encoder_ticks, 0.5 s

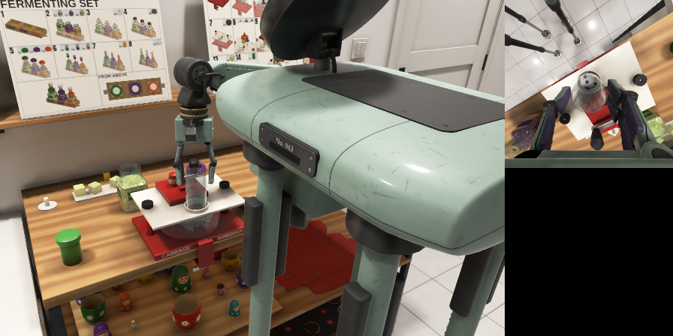R joints 52 113 -50 134 -41 96 -55, 429 126 182, -9 5 -100, 50 86 0, 61. Torso joints 617. Base. Camera -376 470 632, 76 -48 -44, -52 -85 3
2640,3329,1476,3570,1578,3142,1417,61,617,0,0,2048

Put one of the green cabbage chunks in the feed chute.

2634,3362,1511,3484,1608,3197,1392,61,617,0,0,2048
